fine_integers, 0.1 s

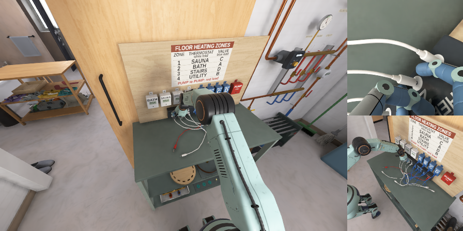R 708 -53 50, 37 3 -93, 92 8 37, 35, tips 0 28 99, 25 12 139, -21 6 139. Base. Camera 52 186 685, 72 -21 -66, -28 -96 0
70776,-5348,4998,19261,21042,4047,3517,0,2767,9914,2452,1228,13924,-2090,573,13875,0,0,0

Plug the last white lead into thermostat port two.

70955,-5384,5020,19216,21099,4039,4639,0,2821,10186,2658,1102,14113,-3186,2128,14370,3,-3,-1
